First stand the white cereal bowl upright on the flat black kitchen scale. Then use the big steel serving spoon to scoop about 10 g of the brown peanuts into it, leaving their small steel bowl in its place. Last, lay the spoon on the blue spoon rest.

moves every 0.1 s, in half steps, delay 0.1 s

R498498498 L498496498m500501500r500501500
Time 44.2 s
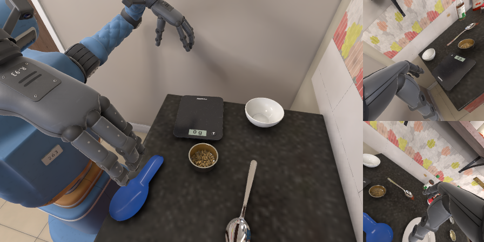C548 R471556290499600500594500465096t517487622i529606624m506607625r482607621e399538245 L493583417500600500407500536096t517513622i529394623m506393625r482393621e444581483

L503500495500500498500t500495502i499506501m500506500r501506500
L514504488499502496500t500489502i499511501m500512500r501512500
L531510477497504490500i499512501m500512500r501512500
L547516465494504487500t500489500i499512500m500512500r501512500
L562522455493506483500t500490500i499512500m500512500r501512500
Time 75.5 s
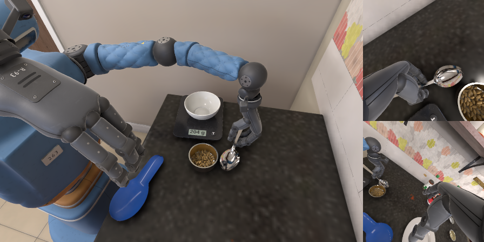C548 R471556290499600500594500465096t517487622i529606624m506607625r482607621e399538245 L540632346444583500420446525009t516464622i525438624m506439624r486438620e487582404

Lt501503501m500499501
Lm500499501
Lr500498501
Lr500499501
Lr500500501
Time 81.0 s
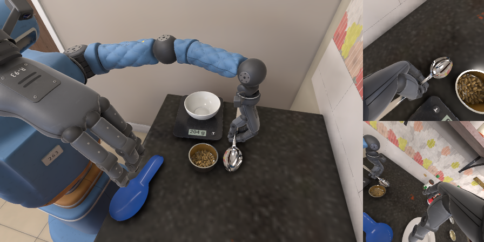C548 R471556290499600500594500465096t517487622i529606624m506607625r482607621e399538245 L538629348444583507424445535000t516452621i524445624m506447624r487452619e487580405

L496476501t504483492i499513495m500506497r500501500
Lt504479489i499515493m500507496
Lt505476487i499517492m500508496r500502499
Lt506473484i498519491m500509495r500502499
L496498503t507470482i498520490m500510495r500503499
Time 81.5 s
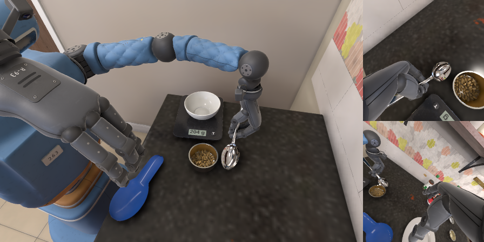C548 R471556290499600500594500465096t517487622i529606624m506607625r482607621e399538245 L537624348444583507424445535000t516452621i524446624m506447624r487452620e487578405

L498506502r500502499
L500514500
L500518500i498521490m500511494r500501500
L500520500
L500520500
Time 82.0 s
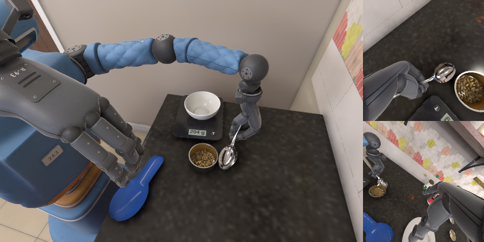C548 R471556290499600500594500465096t517487622i529606624m506607625r482607621e399538245 L538627348444582507424445535000t516450620i524445624m506447624r488455618e487580404

L500516498t507471482i498521489e498506484
L498508500r500501500
hold
Lt506474484i498520490
Lt505480489i499516493m500508496r500499501
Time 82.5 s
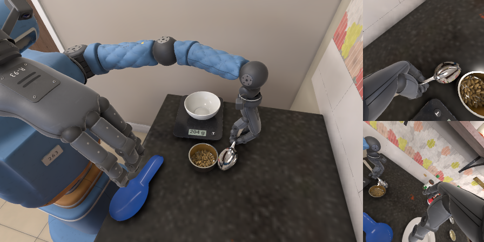C548 R471556290499600500594500465096t517487622i529606624m506607625r482607621e399538245 L539632348444582507424445535000t515450620i524446624m506447624r488456619e487581403

Lt504487493i499511495m500506497r500498501
Lt503490496i499509496m500505498r500495501
hold
L494496503t503487494i499511495m500506497r500498500
Lt504485493i499512495
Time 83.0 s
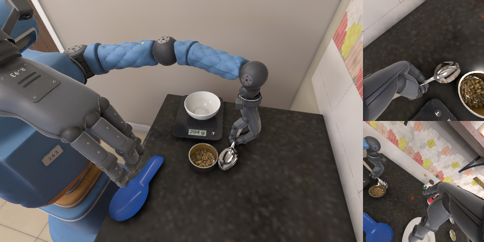C548 R471556290499600500594500465096t517487622i529606624m506607625r482607621e399538245 L539632348444582507424445535000t516452621i524445624m506447624r487451620e487581403

Lr500501500
Lt504484492
Lt504483492i499513495
L496498501t503487493i499511495m500505497r500499500
Lt502500499i500503498m500498499r499493501
Lt501514502i501494500m500491500r499489501
